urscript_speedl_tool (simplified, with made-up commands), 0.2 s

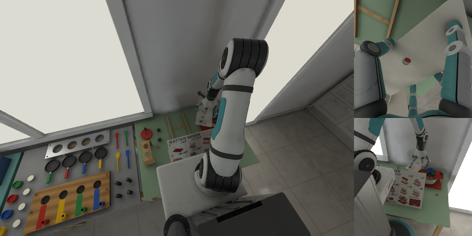R 223 777 583, 0 100 0, 98 0 -21, 118, tips 0 -73 147, 100 -33 139, 37 52 147, -38 52 147, -98 -33 140. Base. Camera 1794, 0 83 56, 100 0 0

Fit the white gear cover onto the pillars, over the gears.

speedl(in_tool([0.041, 0.058, -0.016, 0.00, -0.01, 0.69]), a=5)
rq_move(89)
set_thumb([0.000, 0.000, 0.000])
set_index([0.000, 0.000, 0.000])
set_middle([0.006, -0.001, 0.000])
set_ring([-0.005, 0.000, 0.000])
set_little([0.000, 0.000, 0.000])
set_base([0.000, 0.000, 0.00])
